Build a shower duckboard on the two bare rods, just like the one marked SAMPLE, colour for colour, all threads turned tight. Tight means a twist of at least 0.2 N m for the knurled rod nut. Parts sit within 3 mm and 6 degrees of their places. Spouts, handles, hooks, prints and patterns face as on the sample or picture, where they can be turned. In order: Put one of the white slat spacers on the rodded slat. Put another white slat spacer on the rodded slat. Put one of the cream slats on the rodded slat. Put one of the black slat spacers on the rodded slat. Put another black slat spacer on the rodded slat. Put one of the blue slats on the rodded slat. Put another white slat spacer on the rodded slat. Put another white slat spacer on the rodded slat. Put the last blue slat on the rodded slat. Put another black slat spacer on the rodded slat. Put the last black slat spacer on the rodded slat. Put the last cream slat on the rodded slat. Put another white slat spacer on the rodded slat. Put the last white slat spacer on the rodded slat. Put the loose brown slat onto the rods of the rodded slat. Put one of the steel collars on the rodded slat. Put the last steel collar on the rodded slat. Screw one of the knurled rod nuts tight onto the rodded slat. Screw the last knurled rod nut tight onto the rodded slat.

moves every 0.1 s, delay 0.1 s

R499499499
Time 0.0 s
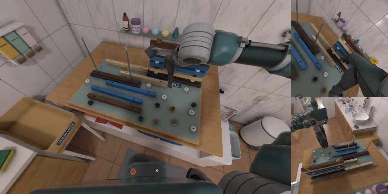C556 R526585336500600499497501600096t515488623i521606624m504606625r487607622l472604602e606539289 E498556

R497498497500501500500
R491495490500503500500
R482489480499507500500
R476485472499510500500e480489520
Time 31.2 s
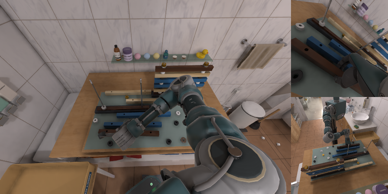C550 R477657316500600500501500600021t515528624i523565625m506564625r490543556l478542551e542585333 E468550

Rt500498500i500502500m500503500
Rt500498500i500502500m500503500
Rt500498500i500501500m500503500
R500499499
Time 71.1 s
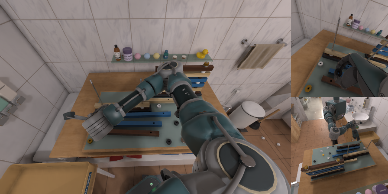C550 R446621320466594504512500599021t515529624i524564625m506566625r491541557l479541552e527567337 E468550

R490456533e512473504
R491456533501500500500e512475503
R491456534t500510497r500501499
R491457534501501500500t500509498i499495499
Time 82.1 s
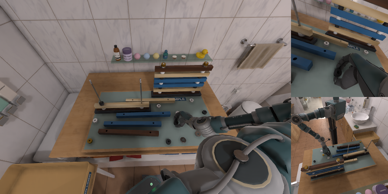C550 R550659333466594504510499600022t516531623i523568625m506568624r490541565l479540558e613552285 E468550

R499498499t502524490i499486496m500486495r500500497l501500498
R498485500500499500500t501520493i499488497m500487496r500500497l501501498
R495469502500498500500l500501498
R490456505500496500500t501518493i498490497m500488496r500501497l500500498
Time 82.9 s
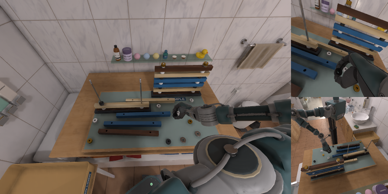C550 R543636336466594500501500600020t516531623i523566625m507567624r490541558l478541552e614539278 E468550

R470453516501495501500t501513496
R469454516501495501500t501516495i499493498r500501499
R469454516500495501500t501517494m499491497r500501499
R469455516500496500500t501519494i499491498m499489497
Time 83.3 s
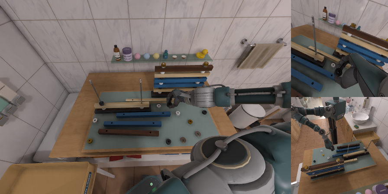C550 R532618342466594498493500600020t516531623i524565625m506567624r490542556l478541551e612534282 E468550

R468455517500496500500t501520493i499490497
R467456517501496501500m500488496
R467457517500496501500t501522492i498489497
R466458518500495501500t501520493i498490497
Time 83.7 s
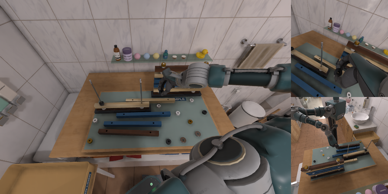C550 R519600349466594496487500599019t516531623i524565625m506567625r490543556l478541551e609539290 E468550

R465460519500494500500t501519494i498491498m500489496
R464466523501493500500
R464475525500492500500t501517494i499492498m500490496
R471491521500493500500t501516495
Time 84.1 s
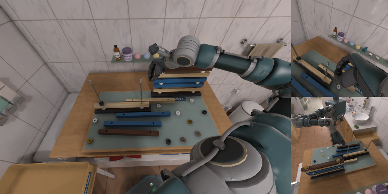C550 R505585358467594493478500598019t516531623i524565625m506567625r490543556l478541551e600558308 E468550

R480504513500495500500t500514496i499493498m500491497
R491507504501497500500t500513496i499494498m500492497
hold
Ri499495498
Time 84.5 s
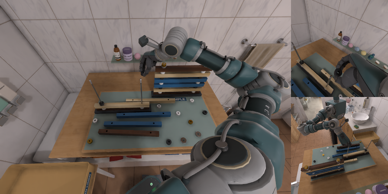C550 R499585363468594490471500596020t515531624i524565625m507566625r490543556l478541551e595564312 E468550

R500500499i499495499
R499500499t501515496i499494499
R496500495501500500500t501516495i499493498m499491496
R493500491502500499500t500510497i499496499m499494498l500501499
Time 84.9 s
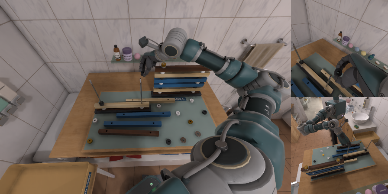C550 R499585363468594490471500596020t516531624i524565625m507567625r490543556l478541551e595564312 E468550

R491501489502500498500t500509498m500494498
R492501491501500497500
R493501493501500498500t500510497
R495501494501500499500
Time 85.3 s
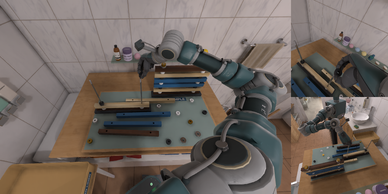C550 R496586360471595492471499596021t515530624i524565625m506567625r490543556l478542550e592566315 E468550

R497501495
R499502497
R499504498
R499505499
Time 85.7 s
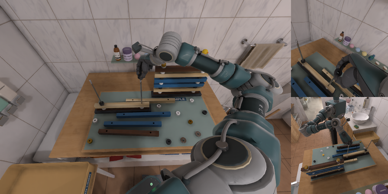C550 R495587359471595493471498596020t515530624i524565625m506567625r490543556l478542550e592566315 E468550

R500508499
R500512498
R500521498
R499530498
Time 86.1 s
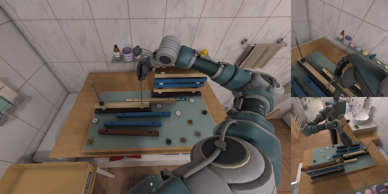C550 R495591359471595493471498596020t515530624i524565625m506567625r490543556l478542550e593567314 E468550

R499541498
R500547498
R500551498
R500551498
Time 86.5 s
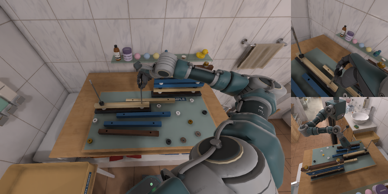C550 R495608359471595493471499596020t515530624i524565625m506567625r490543556l478542550e595569311 E468550

R499551498
R500550498500500499500
R500546498
R500540498
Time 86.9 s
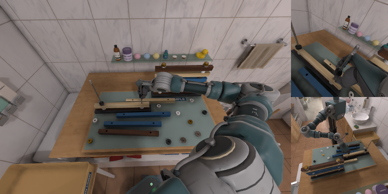C550 R495629359471596492471499596020t515530624i524565625m506567625r490543556l478542550e593576310 E468550

R499529498
R499519498
R500509498
hold
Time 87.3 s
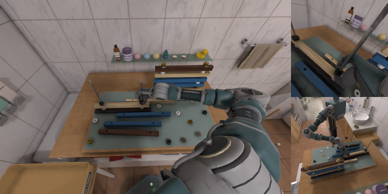C550 R495640359471595493471499596020t515530624i524565625m506566625r490543556l478542550e592580310 E468550

Rt501512497i499495499m500493498
R500501499t501515495i499494498m499491496
Rt501512496i499495498m500493497
Rt500504499i500498499m500498499
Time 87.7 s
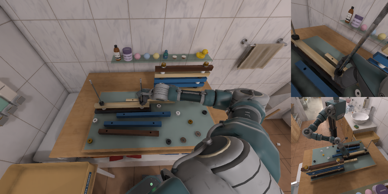C550 R495641359471595493471499596020t516531623i524565625m506566624r490543556l478542550e592580310 E468550

Rt500499500i500501500m500501500
Rt499498500i500502500m500502500
Rt499498500i500502500
Rt500498500i500502500m500502500
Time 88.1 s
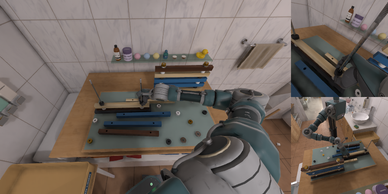C550 R495641359471596493471499596025t516528624i524567625m506569624r490543556l478542550e592581309 E468550

Rt500498500i500502500m500502500
Rt500497501i500502501m500502501r500499502l500499501
R501497499t500497501m500500501r500497503l501497503
R512491500501501499500t500497501m500500501r500498506l500498504
R523485499502502498500i500501500r500499504l501499506
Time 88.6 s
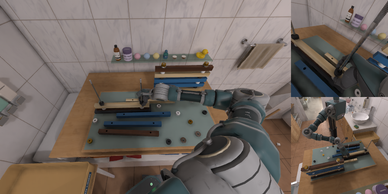C550 R497640359472596493472499596031t515524624i524570626m506570625r490540559l478540553e594579309 E468550

R527484486503505495500
R522489472505509491500r500500502l501499504
R510499461506511489500r500500502l500500502
R498509459507511489500r500500502
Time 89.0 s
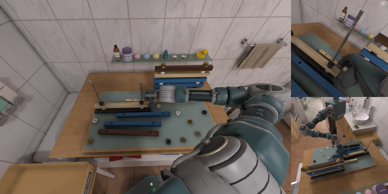C550 R506636351482598502482495598032t515523625i524571626m506571625r490540563l479539559e598572307 E468550

R484519472507511489500r500500502l500500501e474551507
R476524488507511489500r500500502e460562509
R476524499505509491500r500500502e461551508
R483520502503506494500e472533503
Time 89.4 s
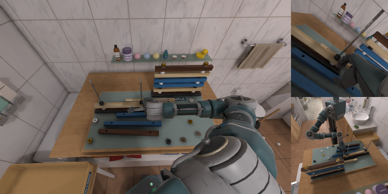C550 R500644345496599512495487599032t515523625i524571626m506571625r490540565l478539560e585593309 E468550

R493512501502503497500
R498504499
R500500498500500499500
hold
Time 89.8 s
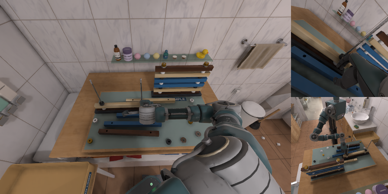C550 R498647345500599514497486599032t515523625i524571626m506570625r490540566l478539560e582597309 E468550

hold
hold
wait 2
R501499498
hold
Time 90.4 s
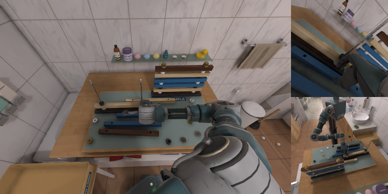C550 R498647345500599514497486599032t515523625i524571626m506570625r490540566l478539560e582597309 E468550

hold
hold
R499512499
R498523498
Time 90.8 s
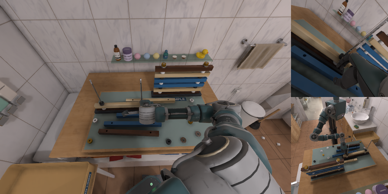C550 R498649345500599514497486599032t515523625i524571626m506570625r490540566l478539560e582598309 E468550

R498525498
R499518498m500501500
R500510499
hold
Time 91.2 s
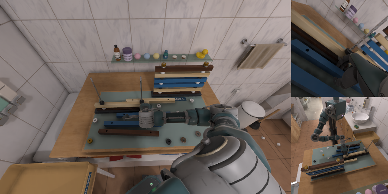C550 R498657345500599514497486599032t515523625i524571626m506571625r490540566l478539560e581601307 E468550

hold
hold
Rt500506500i500494500m500495500
hold
Rt500506500i500494500m500499500
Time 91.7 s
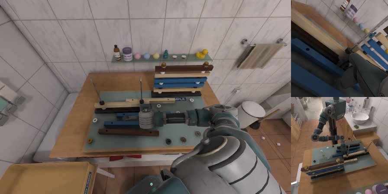C550 R498657345500599514497486599027t515526625i524568626m506568626r490540566l478539560e581601307 E468550

Rt500504499i499497499m500498499
Rt501517495i498492498m500492497r500500498l500500498
Rt503528488i498486495m499486494r500500497l501500497
R499492499t503531486i498484494m499485493r500500497
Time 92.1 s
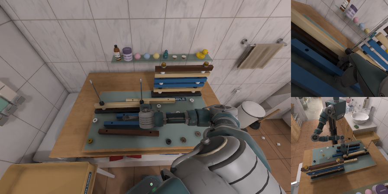C550 R498657345500599514497486599019t515530624i523565625m506565625r490540565l478539558e581601307 E468550

R499477498t503531487i498483494m499484494r500500497l501501497
R497461494t503530487r500500497
R495452490t503529488m500485495r500500497l500500498e500487511
R492448485499500500500t503527489i498486495m500487494r500500497l500500498e494490513
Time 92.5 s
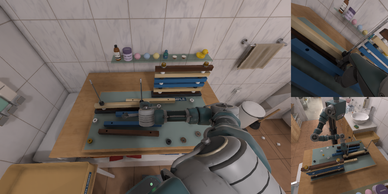C550 R497647344500599514497486599018t515531624i524564625m506564625r490540561l479540555e581598309 E468550

R489448483t502525491i498487496m499489495l500500498e488495513
R487449484499500500500t502522492i498489496m499490495r500501498l500501498e482498514
R486448491499500500500t502520493i499490497m499491496r500501498l500501498e477498517
R486448499e474495520
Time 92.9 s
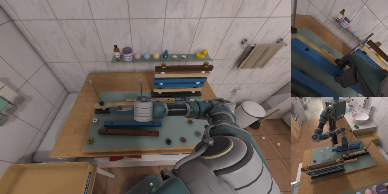C550 R493626338500599513497487599018t515531624i523564625m506564625r490541558l479540552e574597316 E468550

R486448506499500500500r499501499l500501499e474489523
R486448511e479469529
R487448515e485452531
R486449517t502522492i498489496m500490496r500502499e488446528
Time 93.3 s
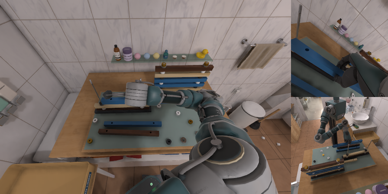C550 R488605341500599512497488599019t515531624i524564625m506564625r490541557l478542551e564586327 E468550

R484451518e486451522
R478454519e481458518
R472459520t502523492i499488497m499489496e475466515
R464469520t502524491e470471513
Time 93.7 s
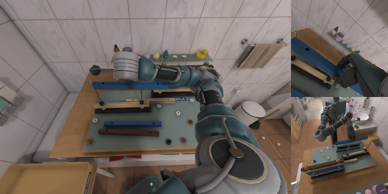C550 R481586349500599511497489599018t515531624i523564625m506564625r490543556l478542551e555568335 E468550

R458482519499500500500e469470511
R461494516i498488496e473473507
R472503510t502522492m500490496e485482504
R484507504t501521493i498489496e493490501
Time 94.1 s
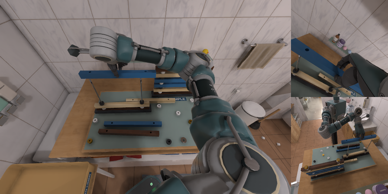C550 R466581357500600510497490600018t515531624i524564625m506564625r490543556l478542551e544558338 E468550

R495505501e499497501
Rt501520493i499490497m500491496
R500501498
Rt502521493
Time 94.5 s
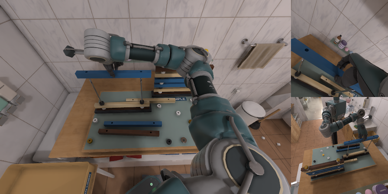C550 R463581358500600510497490599019t515530624i523564625m506564625r490543556l478542551e543555338 E468550

hold
hold
R499499497
hold
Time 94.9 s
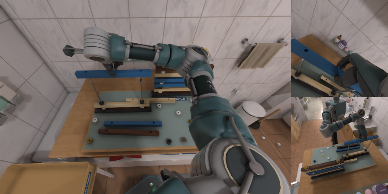C550 R463581358500599510497490599019t515530624i524564625m507564625r490543556l478542551e543555338 E468550

hold
hold
R499502498
R499505498501501499500e499496500
R499506499e500493500
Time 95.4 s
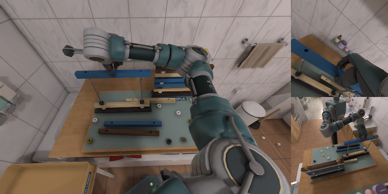C550 R463582358500599510498490599019t515530624i524564625m507564625r490543556l478542551e543555338 E468550

R500503499501501499500e501494501
R500504498t503522492m499490496e502499500
R500504498e502500500
R500505498
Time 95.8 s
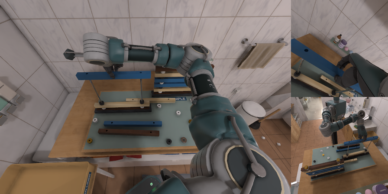C550 R463584358501599511499489599019t515530624i524564625m506564625r490543556l478542551e543554338 E468550

R500504498
R500503498i498489496
hold
Rt502523492
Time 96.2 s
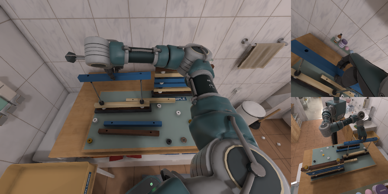C550 R463586358501599511499489599019t515530624i523564625m506564625r490543556l478542551e543554338 E468550

Rt502524491i499488496m500489496
Rt503525491
hold
hold
hold
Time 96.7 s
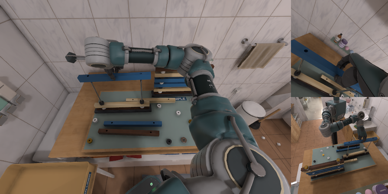C550 R463586358501599511499489599018t515531624i524564625m507565625r490543556l478542551e543554338 E468550

R500498499t502523492i498489497
hold
hold
Rt502522493m499490496
